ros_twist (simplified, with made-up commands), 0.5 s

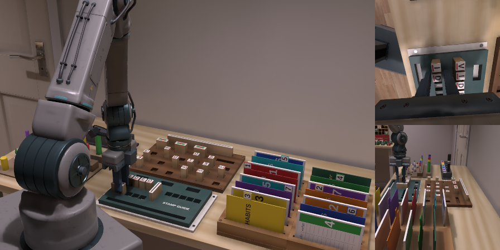R 352 209 848, 0 0 -100, 92 39 0, 26. Base. Camera -271 -719 1532, 63 66 -41, 73 -69 1

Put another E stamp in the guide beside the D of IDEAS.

twist: {linear: {x: 0.102, y: 0.070, z: 0.046}, angular: {x: 0.00, y: 0.01, z: 0.00}}
gripper: {position: 0.031}
cmd_vel: {linear: {x: 0.000, y: 0.000}, angular: {z: 0.000}}
